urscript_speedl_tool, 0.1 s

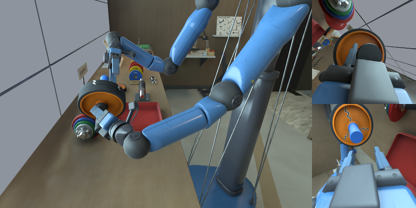R -177 253 795, 13 58 -80, -34 79 52, 58. L -195 324 589, -67 -3 74, -44 -78 -43, 36. Base. Camera 524, 1 43 90, 100 -2 0

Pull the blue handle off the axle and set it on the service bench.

speedl(in_tool([0.117, -0.039, -0.048, 0.47, 0.15, 0.02]), a=5) # right
rq_move(98) # right
speedl(in_tool([0.000, 0.000, 0.000, 0.00, 0.00, 0.00]), a=5) # left
rq_move(255) # left
set_base([0.000, 0.000, 0.00])
